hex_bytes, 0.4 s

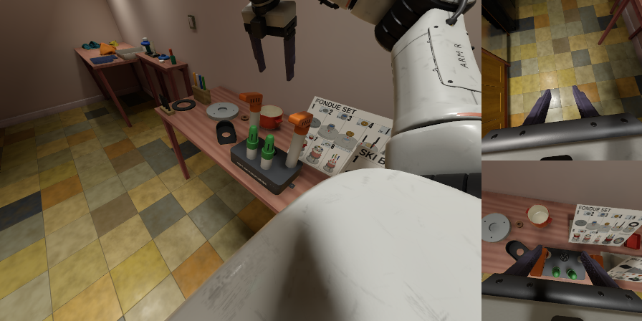R 109 161 561, 31 90 30, 69 0 -72, 99. L -527 219 -4, -29 91 31, 73 0 68, 55. Base. Head -42 45. Camera 546, 0 71 71, 100 0 0

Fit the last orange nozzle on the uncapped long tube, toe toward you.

done
